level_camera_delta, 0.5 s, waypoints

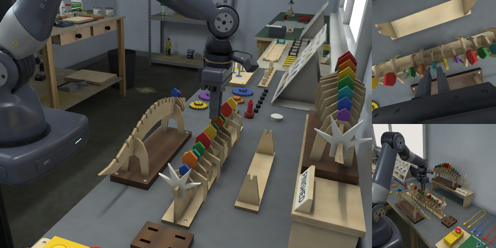R 84 338 811, 0 100 0, -35 0 -94, 15. Base. Camera 491, 2 42 91, 100 -4 0

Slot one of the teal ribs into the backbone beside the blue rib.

R499541499 B500500500
